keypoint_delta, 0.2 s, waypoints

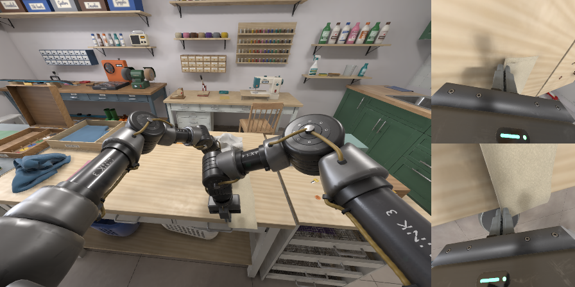R 49 567 298, 17 98 -2, 98 -17 -8, 2. L 65 569 536, 47 88 -4, 88 -47 -8, 2. Base. Camera 1451, 0 57 82, 100 0 0

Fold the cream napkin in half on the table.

R497499499485502501515497498 L497498500513493498487507501 B500500500
